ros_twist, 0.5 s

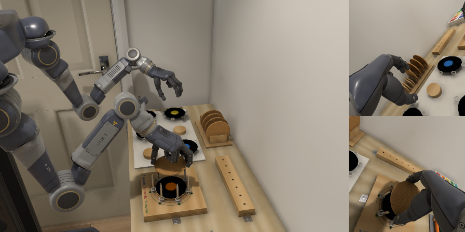R 482 -128 127, 0 1 -100, 97 -22 0, 92, tips 15 -6 124, 24 100 125, 6 103 125, -10 42 59, -22 41 53. L 541 261 162, 31 -30 -90, -74 52 -43, 63, tips 15 -8 124, 24 -86 125, 6 -86 126, -10 -40 66, -21 -39 60. Base. Camera 402 -830 704, 12 86 -50, 99 -15 -3

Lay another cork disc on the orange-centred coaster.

right_twist: {linear: {x: -0.002, y: -0.012, z: -0.009}, angular: {x: 0.00, y: 0.00, z: 0.00}}
right_gripper: {position: 0.077}
right_thumb: {thumb_x: 0.000, thumb_y: 0.000, thumb_z: 0.000}
right_index: {index_x: 0.000, index_y: 0.000, index_z: 0.000}
right_middle: {middle_x: 0.000, middle_y: 0.000, middle_z: 0.000}
right_ring: {ring_x: 0.000, ring_y: 0.000, ring_z: 0.000}
right_little: {little_x: 0.000, little_y: 0.000, little_z: 0.000}
left_twist: {linear: {x: 0.026, y: 0.088, z: -0.038}, angular: {x: 0.30, y: 0.43, z: 0.39}}
left_gripper: {position: 0.080}
left_thumb: {thumb_x: 0.000, thumb_y: 0.011, thumb_z: 0.000}
left_index: {index_x: -0.001, index_y: -0.011, index_z: 0.000}
left_middle: {middle_x: 0.000, middle_y: -0.011, middle_z: 0.000}
left_ring: {ring_x: 0.000, ring_y: 0.000, ring_z: 0.000}
left_little: {little_x: 0.000, little_y: 0.000, little_z: 0.000}
cmd_vel: {linear: {x: 0.000, y: 0.000}, angular: {z: 0.000}}
